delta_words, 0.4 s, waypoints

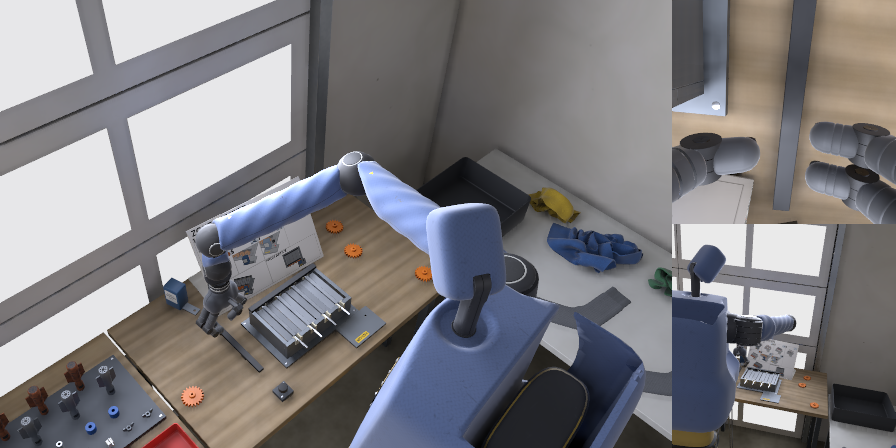R -247 1677 1176, 1 100 -1, -69 0 -73, 32, tips 0 -28 159, 15 26 160, -15 26 160. Base. Camera 1736, 4 72 69, 100 -5 0

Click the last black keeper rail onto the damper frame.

R left 4 down 9 near 3 cw 2 tipleft 1 open 1t500499500i500500500m500499500 B500500500
